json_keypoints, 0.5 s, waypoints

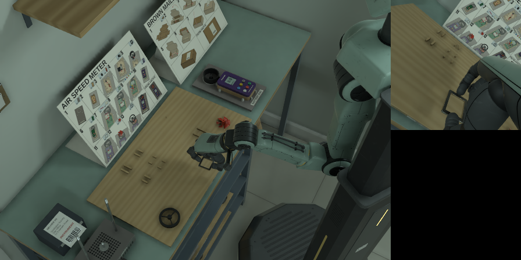R 299 335 837, 0 0 -100, 84 55 0, 23, tips 22 27 129, 23 85 131, 8 52 79, -13 49 71. Base. Camera -491 780 2288, 52 -27 -81, -47 -88 -1
{"arm": {"points": [298.5, 334.9, 956.8, 280.8, 323.2, 836.8, 316.4, 346.7, 836.8], "thumb": [22.4, 26.7, 129.1], "index": [23.2, 84.7, 130.7], "middle": [7.9, 52.1, 79.1], "ring": [-13.3, 49.2, 70.8]}, "base": [0.0, 0.0, 0.000]}

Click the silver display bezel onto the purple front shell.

{"arm": {"points": [387.4, 254.4, 966.2, 375.4, 247.4, 846.1, 399.4, 262.3, 846.2], "thumb": [23.3, 38.7, 125.1], "index": [24.8, 72.8, 126.5], "middle": [8.0, 54.5, 76.0], "ring": [-13.4, 51.9, 67.6]}}
